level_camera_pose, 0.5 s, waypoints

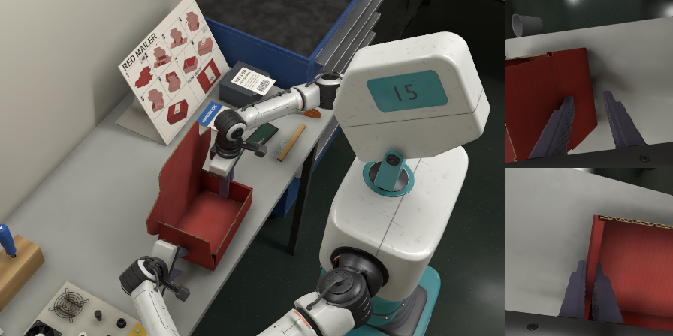R 10 1447 1086, -2 100 -2, -40 -2 -92, 9. L -97 1411 838, 26 75 61, -30 66 -69, 43. Base. Camera 1477, 4 78 63, 100 -6 0
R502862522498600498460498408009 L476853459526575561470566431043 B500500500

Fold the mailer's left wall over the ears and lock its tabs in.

R502862522499600500460500408000 L481849472524579556469561427062
